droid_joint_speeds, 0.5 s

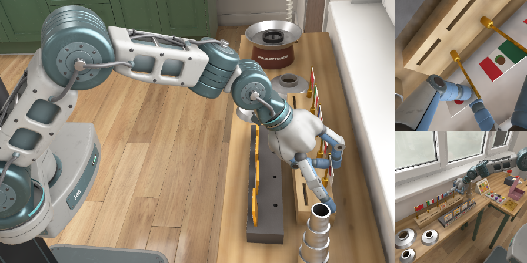R joints 59 -85 39 86 12 22 17, 702 58 132, 57 7 -82, 82 0 57, 0, tips 0 7 146, 124 0 137, 0 22 158, -100 0 154. Torso joints 543. Camera 588 -527 729, -18 74 -65, 98 14 -10

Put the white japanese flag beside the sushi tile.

[-0.01, 0.00, -0.05, 0.00, 0.01, 0.05, -0.01, 1.00, 0.000, 0.003, 0.000, 0.000, 0.000, 0.000, 0.000, -0.012, -0.005, 0.000, 0.000, 0.000, 0.000]
